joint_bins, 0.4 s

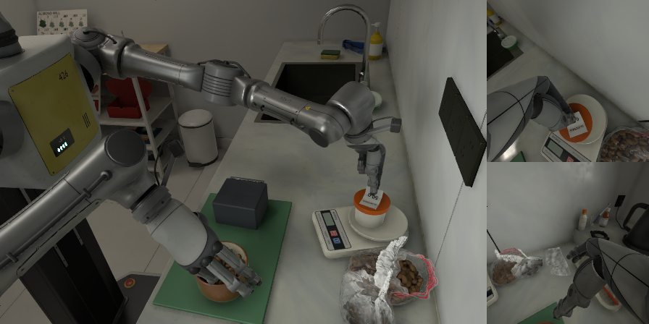R joints 49 75 -38 129 -134 90 -61, 574 -281 223, 39 32 -87, 64 -77 1, 101, tips 9 -7 134, 26 110 135, 7 110 135, -11 44 71. L joints 78 10 -57 41 48 -86 115, 844 33 128, 7 -40 -92, -38 -86 34, 0, tips 17 -43 134, 18 -54 135, 7 -48 67, -12 -47 60. Torso joints 764. Base. Camera 703 -651 686, -20 80 -57, 98 17 -10

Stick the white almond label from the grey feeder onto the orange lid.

128 128 128 128 128 128 128 248 128 128 128 128 128 128 128 128 128 128 128 128 128 120 90 137 97 119 152 1 128 128 128 128 128 128 128 128 128 128 128 128 128 128 128 128
